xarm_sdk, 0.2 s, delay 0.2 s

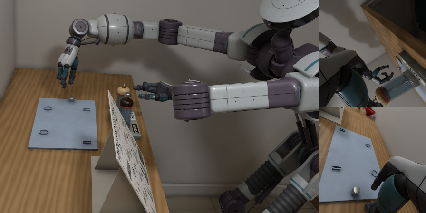R 848 -502 85, 0 0 -100, 62 79 0, 20, tips 21 30 153, 23 86 155, 8 54 93. L 570 -289 133, 100 1 0, -1 100 1, 43, tips 22 -14 153, 22 -101 155, 8 -54 93. Base. Camera 1065 1231 809, -33 -85 -42, -94 30 13
right.set_servo_cartesian([847.9, -502.5, 85.3, 179.9, -0.1, 141.9])
right.set_gripper_position(144)
right.move_thumb(21.3, 29.9, 153.3)
right.move_index(22.7, 86.4, 154.5)
right.move_middle(8.4, 54.5, 93.1)
left.set_servo_cartesian([569.7, -289.4, 132.9, 78.7, 89.4, 79.1])
left.set_gripper_position(309)
left.move_thumb(21.8, -13.9, 153.3)
left.move_index(21.6, -101.1, 154.7)
left.move_middle(8.1, -54.1, 92.9)
base.move(0.0, 0.0, 0.0)

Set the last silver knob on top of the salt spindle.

right.set_servo_cartesian([843.8, -493.8, 80.1, 180.0, 0.3, 141.9])
right.set_gripper_position(146)
right.move_thumb(21.4, 29.6, 153.3)
right.move_index(22.6, 86.6, 154.5)
right.move_middle(8.1, 54.5, 93.4)
left.set_servo_cartesian([569.4, -289.3, 132.9, 77.2, 89.4, 77.5])
left.set_gripper_position(308)
left.move_thumb(21.7, -14.2, 153.3)
left.move_index(21.3, -100.5, 154.7)
left.move_middle(8.1, -54.0, 92.9)
base.move(0.1, 0.1, 0.0)
